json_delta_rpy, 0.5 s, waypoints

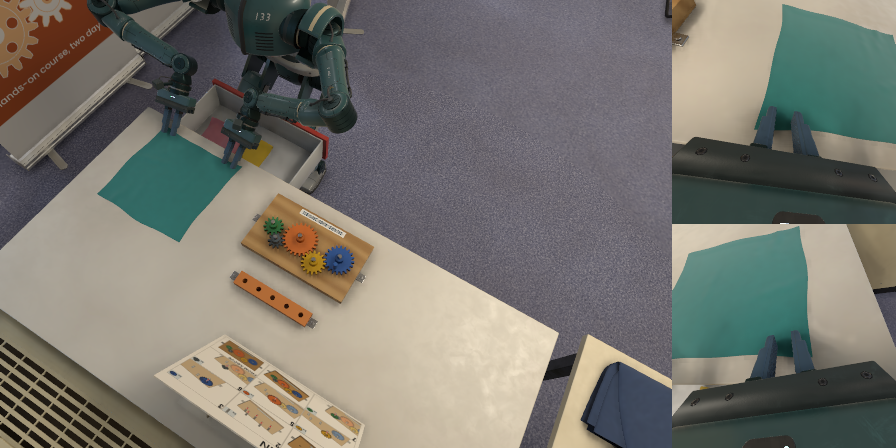R 465 -87 817, 76 13 -64, 16 -99 0, 21. L 455 145 817, 77 -1 -64, -1 -100 1, 22. Base. Camera 947 762 1955, -39 -18 -90, -53 85 6

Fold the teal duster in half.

{"right": {"position": {"x": 0.8, "y": -0.3, "z": 12.5}, "rotation": {"roll": -0.4, "pitch": 0.7, "yaw": 1.1}}, "left": {"position": {"x": 1.2, "y": -0.3, "z": 13.3}, "rotation": {"roll": 0.5, "pitch": 0.7, "yaw": -1.0}}, "base": {"forward": -0.2, "left": 0.0, "turn_left": 0.0}}
